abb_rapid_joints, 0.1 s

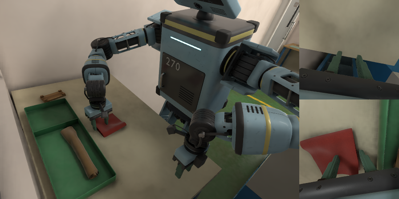R joints 78 26 -90 89 75 -83 -31, 439 -111 875, -8 -1 -100, 99 8 -8, 52. L joints 113 66 -123 125 83 -70 -31, 343 311 962, 1 0 -100, -100 1 -1, 38. Torso joints 511. Base. Camera 711 464 1465, -58 -59 -55, -77 62 15
T_ROB_R: MoveAbsJ [78.1,25.9,-90.0,89.0,75.2,-83.0,-30.6], vmax, fine, tool0;
T_ROB_R: g_MoveTo 51.8;
T_ROB_L: MoveAbsJ [113.3,65.5,-123.1,125.5,82.6,-70.1,-30.8], vmax, fine, tool0;
T_ROB_L: g_MoveTo 38.1;
Set_torso [511.3];
Set_base [0.0,0.0,0.0];

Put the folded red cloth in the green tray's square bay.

T_ROB_R: MoveAbsJ [77.0,25.7,-90.4,88.3,74.3,-82.0,-31.1], vmax, fine, tool0;
T_ROB_L: MoveAbsJ [113.2,65.4,-123.1,125.4,82.6,-70.0,-30.8], vmax, fine, tool0;
Set_base [0.1,0.1,0.0];
